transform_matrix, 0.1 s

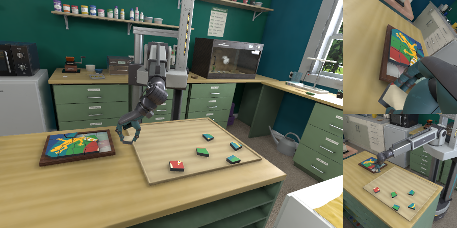R 701 -40 68, 0 0 -100, 4 -100 0, 36, tips 16 19 121, 24 70 123, 6 70 123, -8 28 64, -17 31 56. Base. Camera 1405 136 490, -92 0 -38, -4 100 9
matrix: 0.999 0.038 -0.002 0.701 0.038 -0.999 0.000 -0.040 -0.002 0.000 -1.000 0.068; gripper: 0.036; thumb: 0.016 0.019 0.121; index: 0.024 0.070 0.123; middle: 0.006 0.070 0.123; ring: -0.008 0.028 0.064; little: -0.017 0.031 0.056
base: 0.000 0.000 0.000

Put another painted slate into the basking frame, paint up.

matrix: 0.991 -0.137 -0.002 0.704 -0.137 -0.991 0.000 -0.057 -0.002 0.001 -1.000 0.068; gripper: 0.021; thumb: 0.016 0.031 0.119; index: 0.024 0.064 0.122; middle: 0.006 0.063 0.121; ring: -0.009 0.028 0.063; little: -0.016 0.031 0.057
